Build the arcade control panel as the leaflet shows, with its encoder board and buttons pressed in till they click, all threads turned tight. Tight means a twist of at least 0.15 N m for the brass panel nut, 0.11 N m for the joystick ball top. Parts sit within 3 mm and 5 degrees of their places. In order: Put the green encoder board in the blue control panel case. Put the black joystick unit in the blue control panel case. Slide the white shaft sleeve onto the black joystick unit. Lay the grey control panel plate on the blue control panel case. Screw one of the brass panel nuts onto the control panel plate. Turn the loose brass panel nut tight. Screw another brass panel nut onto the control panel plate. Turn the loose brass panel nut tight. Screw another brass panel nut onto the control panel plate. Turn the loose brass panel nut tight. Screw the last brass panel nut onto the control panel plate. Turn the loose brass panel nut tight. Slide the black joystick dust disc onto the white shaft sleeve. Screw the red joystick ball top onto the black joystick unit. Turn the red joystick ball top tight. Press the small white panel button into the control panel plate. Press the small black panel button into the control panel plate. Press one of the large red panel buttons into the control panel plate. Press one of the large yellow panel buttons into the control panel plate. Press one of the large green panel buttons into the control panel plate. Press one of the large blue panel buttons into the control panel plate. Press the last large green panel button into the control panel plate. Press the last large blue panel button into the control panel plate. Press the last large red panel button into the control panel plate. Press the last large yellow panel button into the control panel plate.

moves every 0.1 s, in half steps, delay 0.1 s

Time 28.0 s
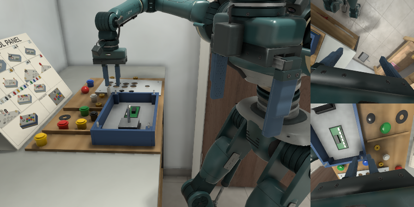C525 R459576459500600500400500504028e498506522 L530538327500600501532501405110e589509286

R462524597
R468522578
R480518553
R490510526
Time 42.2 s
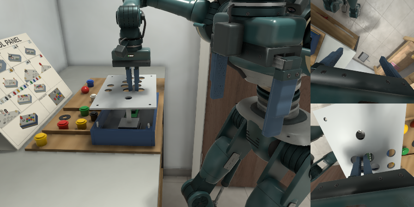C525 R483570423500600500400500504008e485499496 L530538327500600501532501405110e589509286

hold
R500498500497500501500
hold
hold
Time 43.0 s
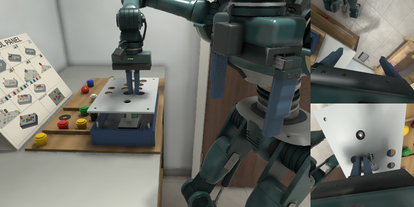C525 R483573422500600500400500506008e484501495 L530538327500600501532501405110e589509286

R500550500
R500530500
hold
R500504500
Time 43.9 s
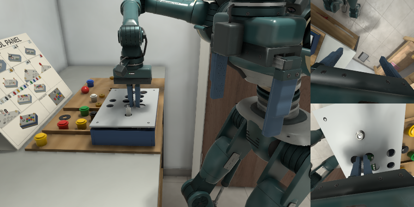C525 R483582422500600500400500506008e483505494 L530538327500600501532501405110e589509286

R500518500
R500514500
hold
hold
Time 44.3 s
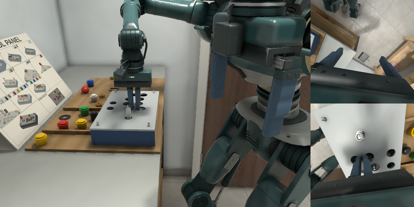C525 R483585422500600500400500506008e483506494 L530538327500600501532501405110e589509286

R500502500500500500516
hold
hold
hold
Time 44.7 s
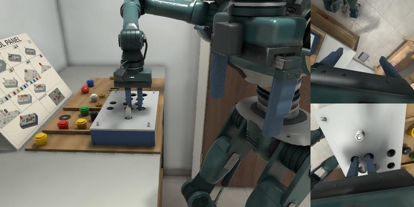C525 R483585422500600500400500506024e483506494 L530538327500600501532501405110e589509286

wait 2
R500492500
R497484505500496500510
R482474525500478500500e512482526
R465468548500456500500
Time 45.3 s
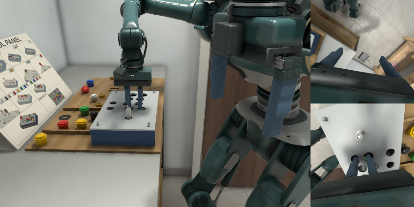C525 R483583423500600500400500503033e484504496 L530538327500600501532501405110e589509286

R450474570500438500500
R444486582500426500500
R440494587500422500500
R440494587502420501500
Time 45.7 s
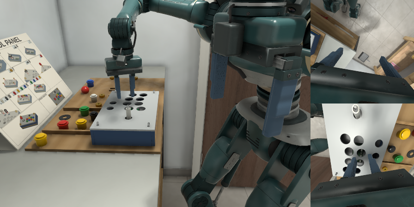C525 R472578438500600500410500457034e491506511 L530538327500600501532501405110e589509286

R440496587502420501500e531508547
R439500584502420501500e532506546
R439508584499420502500e527512537
R441516585500422500500
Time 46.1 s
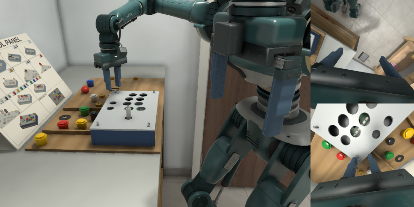C525 R459578457500600500449500414034e498508521 L530538327500600501532501405110e589509286

R444532584502422501500
R446542579502426501500
R456540561502444501500
R470530541501462503500
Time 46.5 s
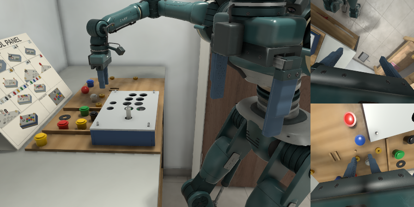C525 R447585475501600501501501400034e500512525 L530538327500600501532501405110e589509286

R486516520501480503500
hold
R500500500500498500500
hold
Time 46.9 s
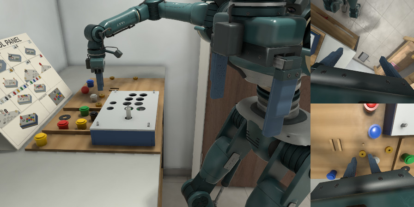C525 R444588479500600501514502401034e500513525 L530538327500600501532501405110e589509286

hold
R501508498
R501518498
R500532500
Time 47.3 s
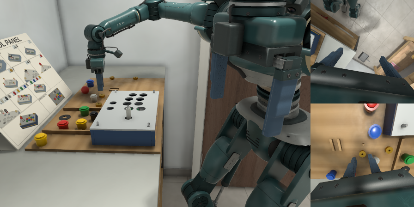C525 R444589479500600501514501401034e500514525 L530538327500600501532501405110e589509286

R498540499
R501536498
R501526498
R500512500
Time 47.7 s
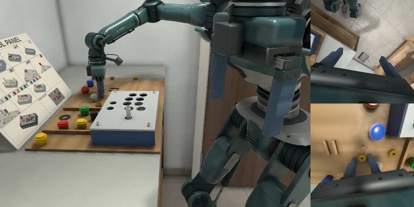C525 R444597479500600501514501401034e499516523 L530538327500600501532501405110e589509286

hold
R500500500
R500500500500502500466
hold
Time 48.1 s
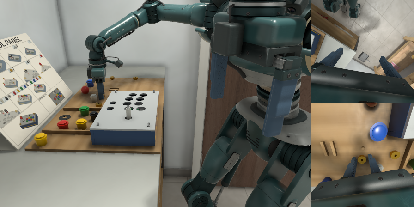C525 R444598479500600501514501401033e499516523 L530538327500600501532501405110e589509286

hold
hold
hold
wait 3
R500478500e502486501
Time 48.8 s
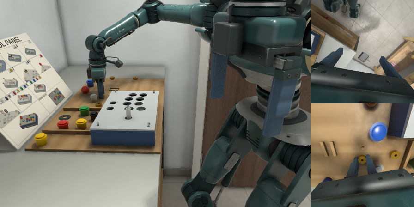C525 R444598479500600501513501401022e499516523 L530538327500600501532501405110e589509286

R502456496500496500500
R515440481500484500500
R532438464501470498500
R543442449500460500500
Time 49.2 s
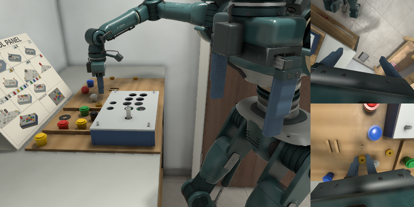C525 R446588476500600501521501402022e500512525 L530538327500600501532501405110e589509286

R552450440500452500500
R555460437500448500500
R554470439499448497500
R542482451499460497500
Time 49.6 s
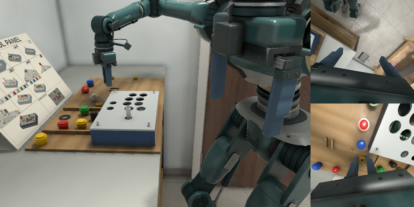C525 R457578463499600501554501416022e499509523 L530538327500600501532501405110e589509286

R528490467500474500500e491490487
R515496483500486500500e496490494
hold
hold
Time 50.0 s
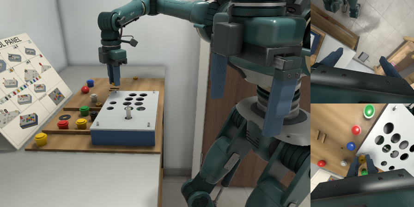C525 R463576457500600501568501427022e498508522 L530538327500600501532501405110e589509286

hold
R499516502
R499530502
R499532502
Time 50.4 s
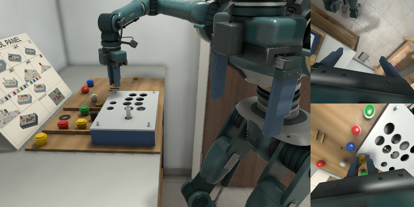C525 R463579457500600501568501427022e498509521 L530538327500600501532501405110e589509286

R500526500
R500516500
hold
R500502500
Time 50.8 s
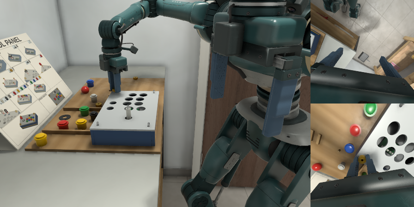C525 R463582457500600501568501427022e497510521 L530538327500600501532501405110e589509286

hold
R500502500500508500500
R500502500500544500500
R500502500500584500500
R500502500500602500500e500496500
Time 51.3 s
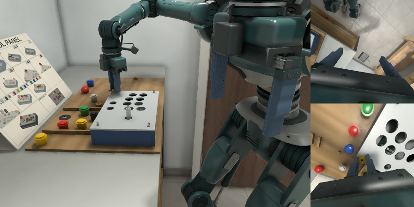C525 R463582457500600501551501414022e497510521 L530538327500600501532501405110e589509286

R500502500500606500500
R500502500500606500500
R500502500500606500500e500500500
R500502500500606500500
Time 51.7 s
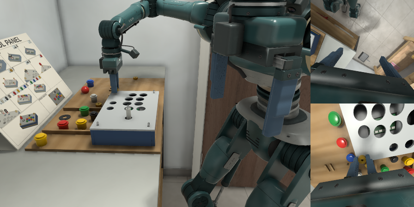C525 R463582457500600501475501403022e497510521 L530538327500600501532501405110e589509286

R500502500500606500500
R501500498500606500500e499496497
R501500498500604500500
R501500498500604500500
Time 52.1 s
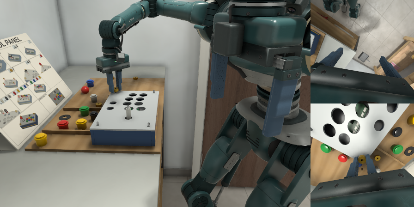C525 R463582457500600501414500450022e497509521 L530538327500600501532501405110e589509286

R501500498498606499500e500498500
R501500498498606499500
R499500497500606500500
R498500499500606500500e499496497
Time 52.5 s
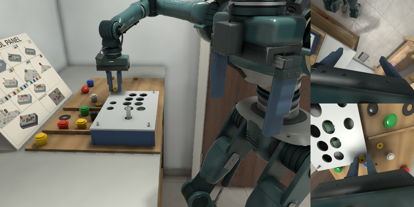C525 R463582457500600501403499525022e497509521 L530538327500600501532501405110e589509286

R498500499500606500500
R498500499500606500500
R498500499500606500500
R498500499500606500500e500496500
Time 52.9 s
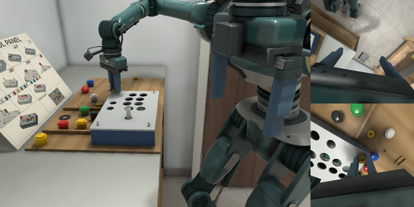C525 R463582457500600501449499586022e497509521 L530538327500600501532501405110e589509286

R498500499500606500500
R498500499500606500500
R498498499499606502500
R498498499500606500500e499494497
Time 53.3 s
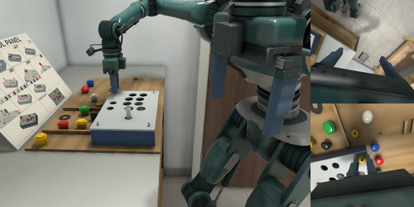C525 R463583457500600501526499597022e497509521 L530538327500600501532501405110e589509286

R498498499500606500500
R498498499500606500500
R498498499500606500500
R500498500502604501500e499494497
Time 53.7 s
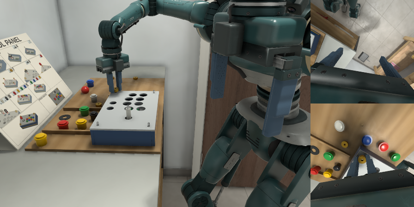C525 R463583457500600501586499550022e497509521 L530538327500600501532501405110e589509286

R500498500502598501510
R500498500500562500507
hold
R500502500500504500500
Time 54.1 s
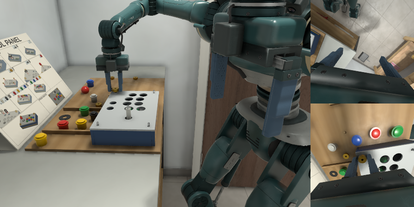C525 R463582457500600501600500496029e497508521 L530538327500600501532501405110e589509286

R500500500500492500500
R500500500500452500500
R500500500500412500500
R500502500500392500500e500498500
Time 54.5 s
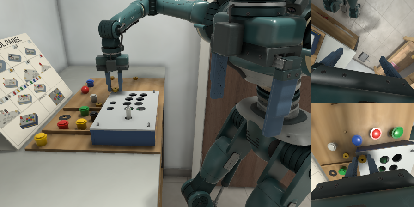C525 R463582457500600501598500519029e497509521 L530538327500600501532501405110e589509286

R500500500500388500500
R500498500500388500500
R500500500500388500500
R500500500500388500500e500498500
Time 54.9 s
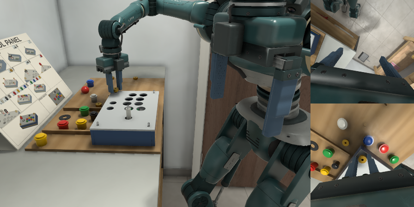C525 R463582457500600501552499585029e497509521 L530538327500600501532501405110e589509286

R500500500500386500500
R500500500500386500500
R500500500500388500500e500502500
R500500500500388500500
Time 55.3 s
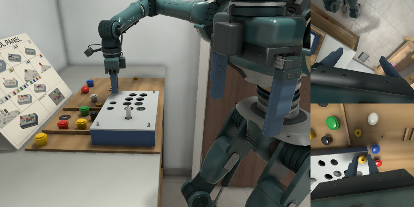C525 R462582457500600501471499596029e497509521 L530538327500600501532501405110e589509286

R500500500500388500500e500500500
R502500501500388500500
R500500500498388499500
R499502502498388499500e502496501
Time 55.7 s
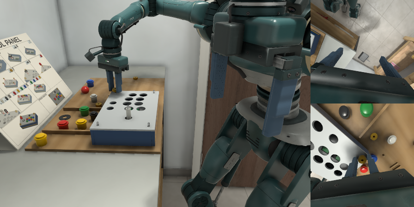C525 R463582457500600501410499543029e497510521 L530538327500600501532501405110e589509286

R499500502500388500500
R500498500500388500500
R501500498500386500500
R500502500500388500500
